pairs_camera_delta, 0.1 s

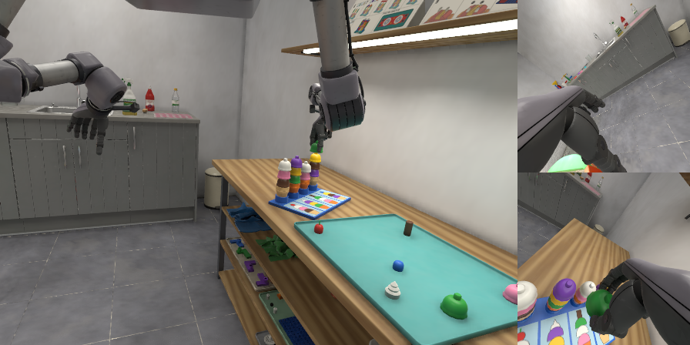R 221 -95 1193, -9 96 26, -11 -27 96, 42, tips 15 17 124, 23 74 125, 5 74 126, -12 41 60, -27 38 55. L -492 -88 933, -29 89 34, 62 45 -65, 96, tips 15 12 123, 26 -105 124, 5 -106 125, -16 -106 122, -40 -102 103. Base. Camera 1211, 8 -96 -27

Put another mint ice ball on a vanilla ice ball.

R: position x=-14 y=-12 z=+45 rotation rx=+1.2 ry=-9.5 rz=-2.9 grip=-15 thumb thumb_x=+1 thumb_y=+6 thumb_z=+0 index index_x=+0 index_y=-1 index_z=+0 middle middle_x=+0 middle_y=-3 middle_z=-1 ring ring_x=+0 ring_y=+0 ring_z=+0 little little_x=+0 little_y=+0 little_z=+0 | L: position x=+0 y=+0 z=-1 rotation rx=-0.1 ry=+0.0 rz=-0.1 | base forward=+0 left=+0 turn_left=+0.0
